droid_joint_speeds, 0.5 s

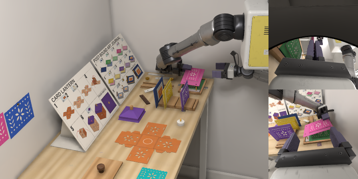R joints 16 2 -67 93 56 -15 139, 323 251 950, 21 97 -6, 98 -21 0, 94. L joints 35 49 -60 44 153 -107 -48, 431 404 906, -20 -98 -2, -21 2 98, 4. Torso joints 446. Base. Camera -1720 342 1937, 86 16 -47, 15 -99 -6

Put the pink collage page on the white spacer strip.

[0.00, 0.00, 0.00, 0.00, 0.00, 0.00, 0.00, 0.00, 0.00, -0.01, 0.00, -0.03, -0.01, 0.00, -0.02, 1.00, 0.000, 0.000, 0.000, 0.000]
